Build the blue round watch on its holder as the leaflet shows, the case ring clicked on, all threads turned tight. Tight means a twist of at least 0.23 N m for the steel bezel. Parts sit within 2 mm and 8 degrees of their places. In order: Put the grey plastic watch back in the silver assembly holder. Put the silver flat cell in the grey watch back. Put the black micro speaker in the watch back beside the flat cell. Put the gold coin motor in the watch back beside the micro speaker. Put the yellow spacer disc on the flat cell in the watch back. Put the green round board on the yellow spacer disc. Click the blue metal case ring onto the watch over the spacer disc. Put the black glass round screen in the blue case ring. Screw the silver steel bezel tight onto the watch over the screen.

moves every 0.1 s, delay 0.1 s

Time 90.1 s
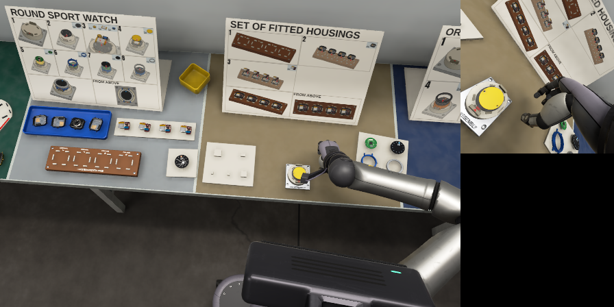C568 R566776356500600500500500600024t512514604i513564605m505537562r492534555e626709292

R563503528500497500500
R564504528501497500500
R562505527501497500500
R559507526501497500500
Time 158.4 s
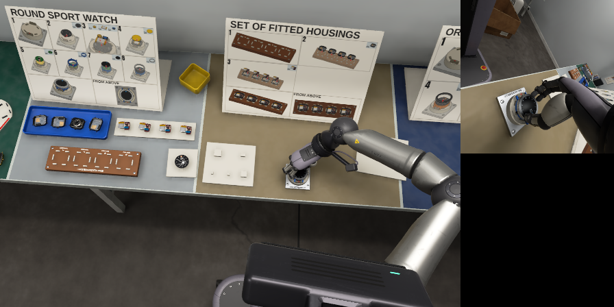C568 R546779347500600500408500462032t509517604i520561605m504563604r492537546e612707308

hold
hold
hold
hold
hold
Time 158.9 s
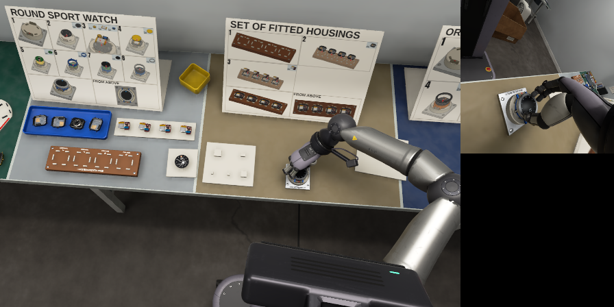C568 R546779347499600500409499458032t511517604i520561605m504563604r492537546e611707309

R499504499
hold
R499502500
R499500500t504524493
R499499500t504518496i499495499m501493498r500499502
Rt502503499i499502500m501501500r500499504
Rt502493500i500507500m501506500r500498507
Rt501491500i500508500m501506500r500499506
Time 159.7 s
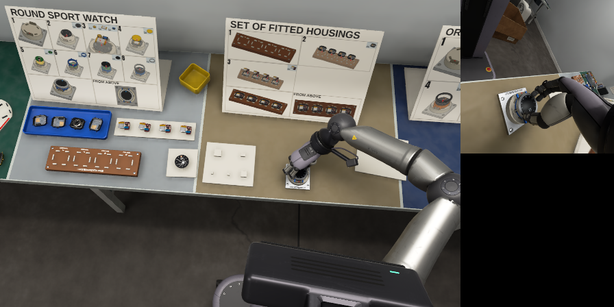C568 R546779347499600500409499458033t512518604i520562605m504564605r492535549e611707309

Rt501490501i500507501r500499504
Rt501493501i500503501r500499503
Rt500498500i500500501
Rt500501500i500499500r500500501
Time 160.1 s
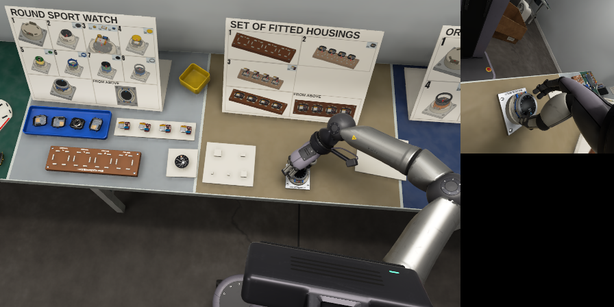C568 R546779347499600500409499458050t513508605i520570606m505569605r492534555e611707309

hold
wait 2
R499496499
R499492499t500496500i500505500m500505501
R500486498501500500500t500489500i500511500m500511501
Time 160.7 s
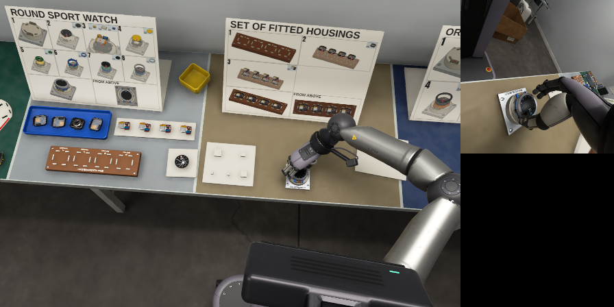C568 R546778347499600500409499458050t513508605i520570606m505570605r492534556e611707309

R501481496503500500500m500510500
R507476488508500500500
R512473478515500501500
R519472467521500502500m500501500
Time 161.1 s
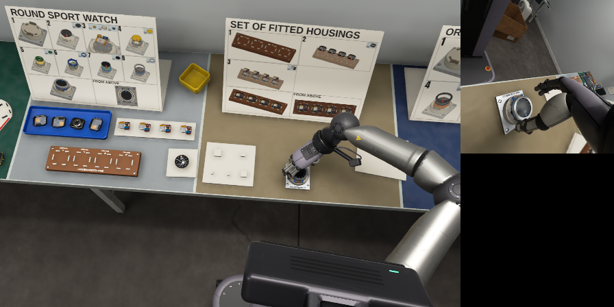C568 R548772345499600506409502458069t513498605i520580606m505580605r492534556e615703304

R521473460525500504500
R520477460526500504500
R517480463526499504500
R512485471524499504500
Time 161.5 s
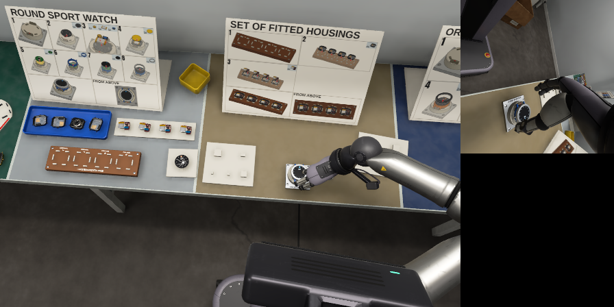C568 R554764335496595532409510459070t513498605i520580606m505581605r492534556e630704284

R508489479521499503500
R504493488514500502500
hold
hold
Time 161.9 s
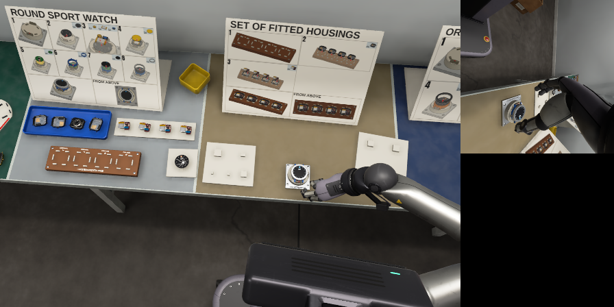C568 R557761330493587549409514461070t513498605i520580606m505581605r492534556e635711272

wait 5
R500500500
hold
hold
R499500500
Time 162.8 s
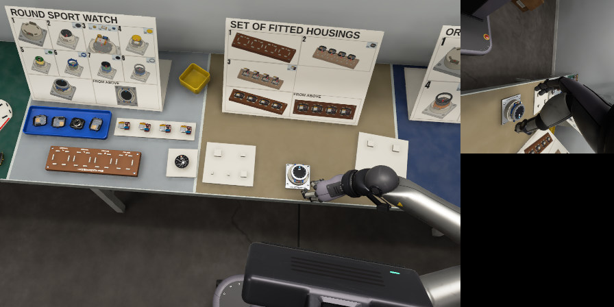C568 R557761330493587550409515462070t513498605i520580606m505581605r492534556e635711271

hold
hold
R499500500
hold
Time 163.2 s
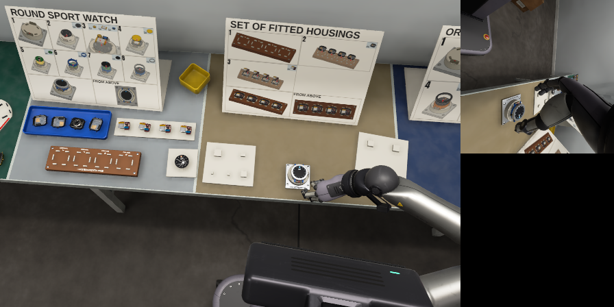C568 R557761330493587549409515462070t513498605i520580606m505581605r492534556e635711272

hold
hold
hold
hold
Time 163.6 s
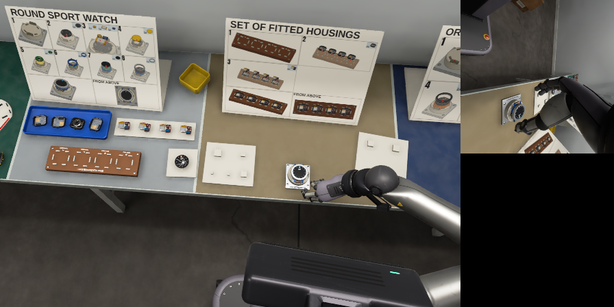C568 R557761330493587550409515462070t513498605i520580606m505581605r492534556e635711272

done
